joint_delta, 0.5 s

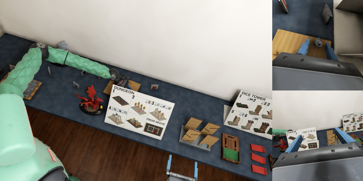R joints -16 46 43 136 -92 47 -17, 562 -483 1220, 87 49 -7, 49 -87 4, 110. L joints 75 43 -98 92 -77 29 -33, 863 103 845, 27 -66 -70, -92 -38 0, 52. Torso joints 721. Base. Camera 100 -441 2187, 49 32 -81, 68 -72 13

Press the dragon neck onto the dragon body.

R500500501501500500501500 L494484497486492491508500 B500500500
